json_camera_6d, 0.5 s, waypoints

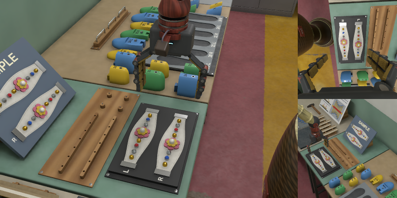R 50 -18 795, -1 79 62, -96 -18 22, 132. Camera 651, 0 -79 -62
{"arm": {"position": [0.050, -0.018, 0.795], "rotation": [-0.281, 0.591, -0.756, -0.960, -0.180, 0.216], "gripper": 0.132}}

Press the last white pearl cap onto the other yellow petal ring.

{"done": true}
